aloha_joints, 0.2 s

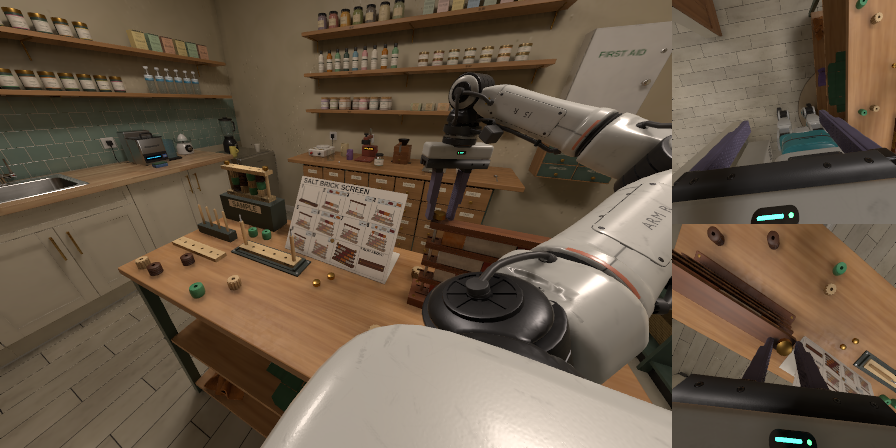R joints 65 134 -53 94 -70 106 -146, 109 -639 284, 1 0 -100, 90 43 1, 40. L joints 162 10 -126 68 -22 107 -135, 363 85 492, 0 0 -100, 0 -100 0, 128. Torso joints 390. Base. Head -63 29. Camera 111 -81 527, 40 -78 -48, -89 -45 0
[2.820, 0.170, -2.203, 1.186, -0.375, 1.873, -2.359, 1.00, 1.133, 2.333, -0.921, 1.645, -1.230, 1.851, -2.552, 0.31, 0.390, 0.000, 0.000, 0.000, -1.099, 0.499]

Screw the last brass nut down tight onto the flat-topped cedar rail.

[2.820, 0.170, -2.203, 1.186, -0.375, 1.873, -2.359, 1.00, 1.129, 2.331, -0.918, 1.648, -1.235, 1.854, -2.564, 0.31, 0.390, 0.000, 0.000, 0.000, -1.098, 0.500]
